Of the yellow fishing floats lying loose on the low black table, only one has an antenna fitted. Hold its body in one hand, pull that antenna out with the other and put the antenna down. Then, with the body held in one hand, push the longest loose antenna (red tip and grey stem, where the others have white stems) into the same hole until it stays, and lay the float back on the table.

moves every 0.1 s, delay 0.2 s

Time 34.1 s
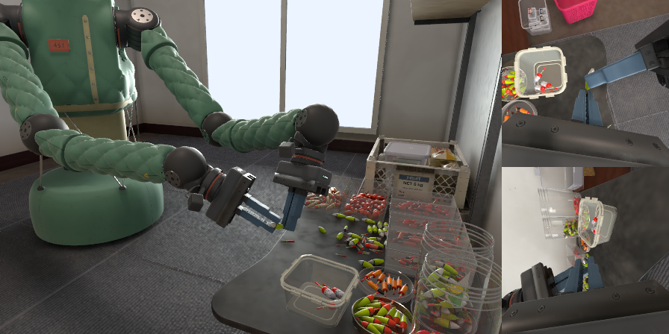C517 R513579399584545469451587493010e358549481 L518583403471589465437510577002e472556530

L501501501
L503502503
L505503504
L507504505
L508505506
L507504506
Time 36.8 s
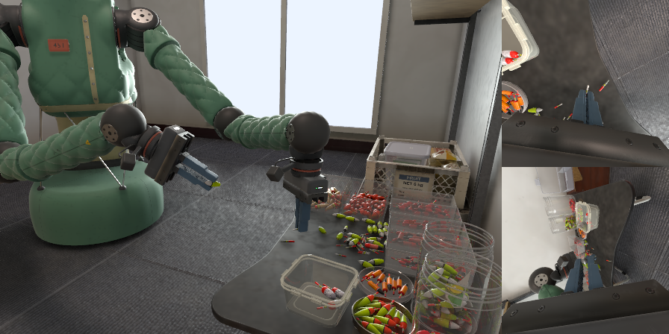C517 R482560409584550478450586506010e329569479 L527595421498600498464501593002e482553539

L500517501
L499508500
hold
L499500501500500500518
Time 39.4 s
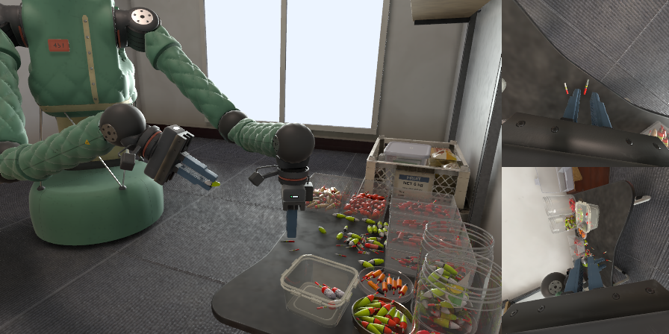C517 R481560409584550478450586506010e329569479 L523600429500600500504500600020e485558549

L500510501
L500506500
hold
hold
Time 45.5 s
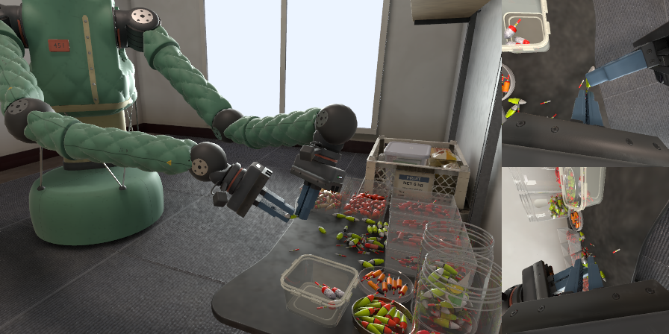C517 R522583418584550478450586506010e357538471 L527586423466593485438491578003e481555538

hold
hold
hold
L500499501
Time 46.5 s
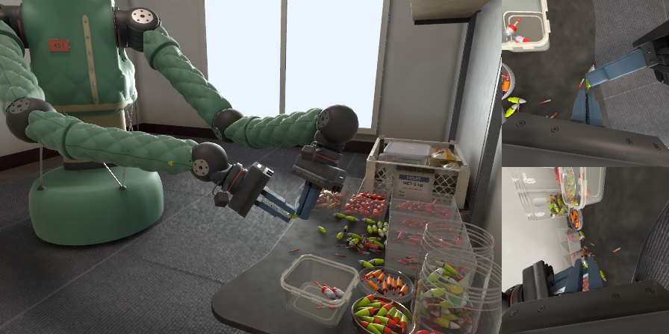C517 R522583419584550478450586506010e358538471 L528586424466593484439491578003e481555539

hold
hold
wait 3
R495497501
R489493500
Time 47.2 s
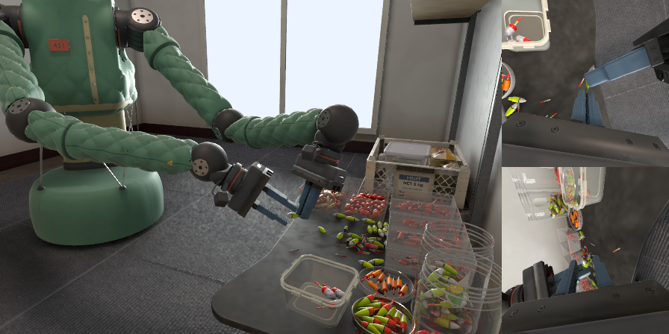C517 R522583419584550478450586506028e357538471 L528586424466593484438491578003e481555539

R480488499
R473484500 L499500501
R464480501e461511481 L501501508502497499500
R459477505e456511481 L503502517504493497500
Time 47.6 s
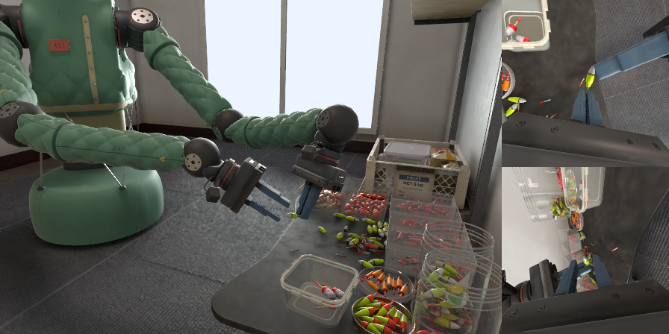C517 R516580418584550478450586506028e352540468 L528586424466593484439491578003e481555539

R454474507e452511481 L508504533508486493500
R454474509e453510484 L511506547511480490500
R464479508e465506488 L513508555513477489500
R477487506e480503494 L513508555512476489500
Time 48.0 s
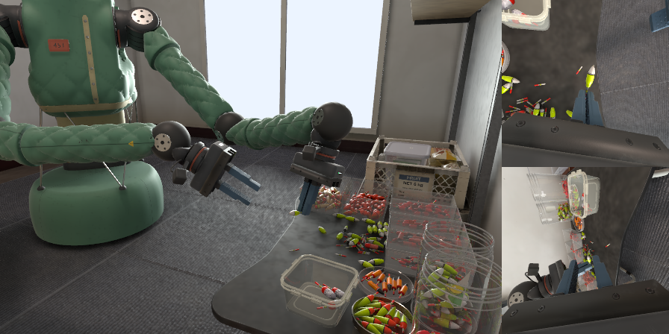C517 R499570420584550477450586506028e333545460 L530588434475596487427490568003e482558545

R488494504e491501497 L513510555511476488500
Re499499499 L511512549509478488500
L508519536506484491500
R500500500 L504525522504490495500
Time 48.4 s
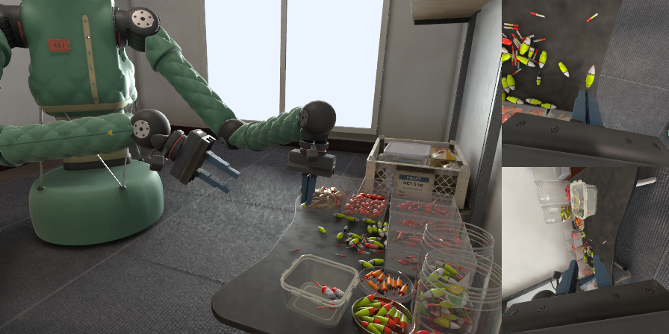C517 R491565422584550478450586506028e321548457 L535591453491600496409494542003e483568563

L502527510
R499500500 L500523503
L500515500
L499508500
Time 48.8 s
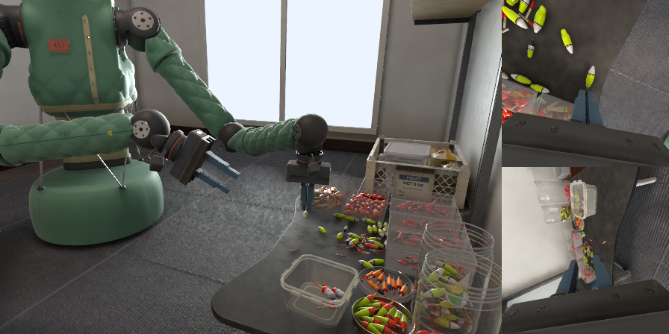C517 R491565422584550478450586506028e321548456 L538601464500600502403499526003e481573572

hold
R500499501 L499500500500500499517
hold
hold
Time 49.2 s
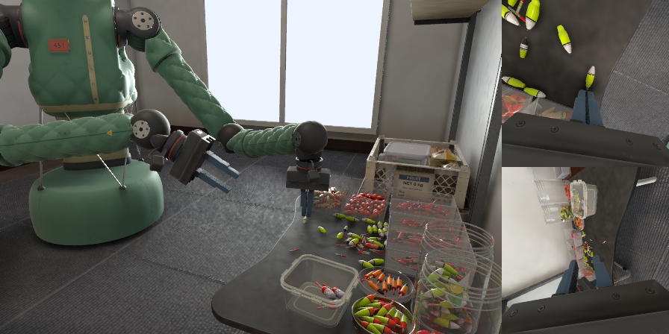C517 R491565422584550478450586506028e321547456 L537604464500600502403499526003e480574572

R499500500 L500500501
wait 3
L500493500
L500484500
L499470500e507492495
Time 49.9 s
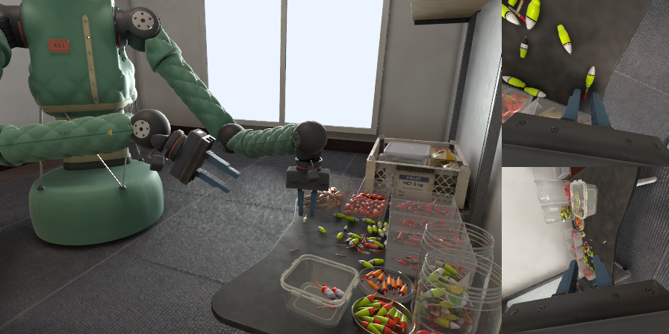C517 R491565422584550478450586506028e321548456 L538604464500600502403500526020e480574573

L498460501498500499530e509491497
L497455503494500495500
L495459506490500490500
L491463508484500484500
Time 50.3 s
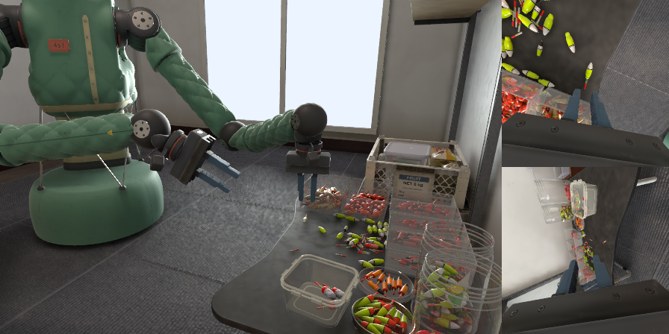C517 R491565422584550478450586506028e321547456 L537591464502600500403502526020e483572572

L488464511479500480500
L487465512478501478500e490518549
L488465512478501479500e490515547
L490473509483501483500
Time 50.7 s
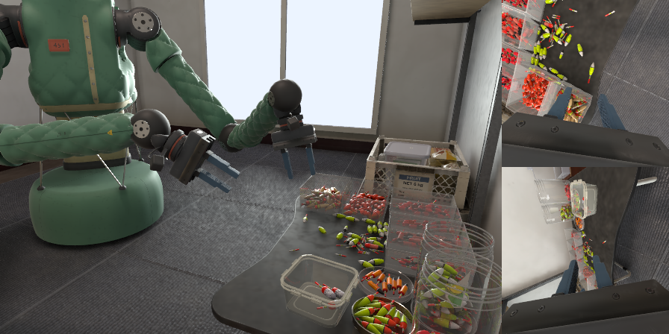C517 R491565422584550478450586506028e321547456 L534575468525594476407530522050e481576585

L493483506489500489500
L497493502494500495500
R499500500 L499498501
R499500500 L500500501
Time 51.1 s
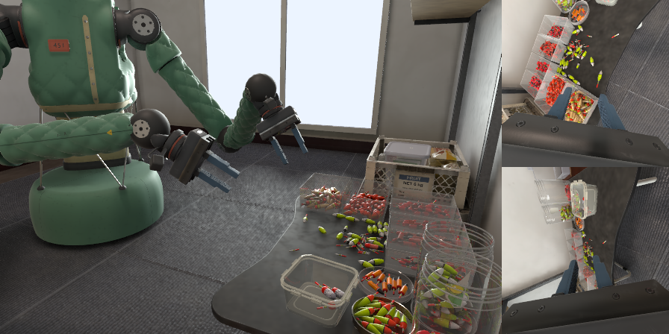C517 R491565422584550478450586506028e321548456 L530565471543580458416553514050e477581600

hold
hold
hold
hold
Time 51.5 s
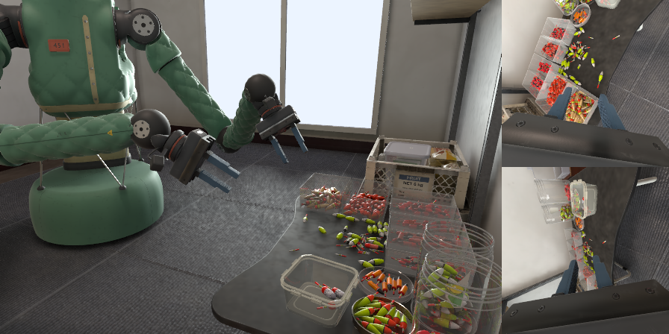C517 R491565422584550478450586506028e321548456 L530565471543579456416553513050e476582601

hold
hold
hold
hold
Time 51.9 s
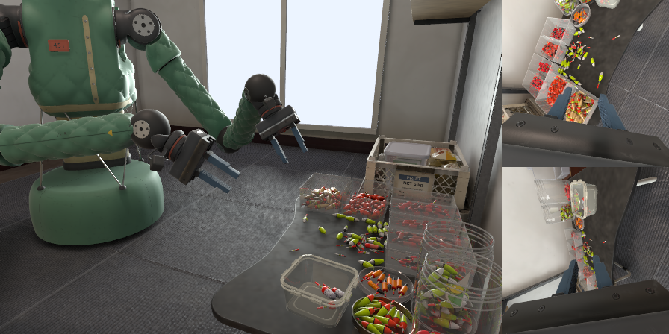C517 R491565422584550478450586506028e321548456 L530565471543579457416553513050e476582601

hold
hold
hold
hold
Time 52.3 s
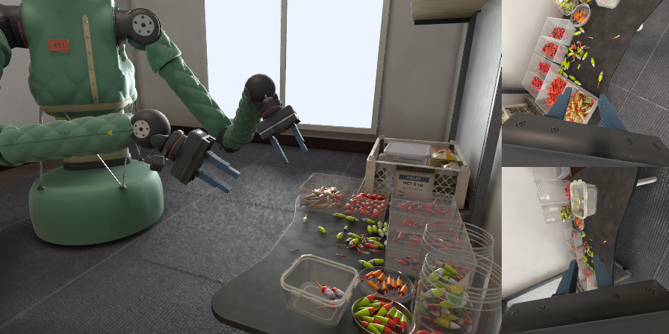C517 R491565422584550478450586506028e321548456 L530565471543579457416553513050e476582601

done
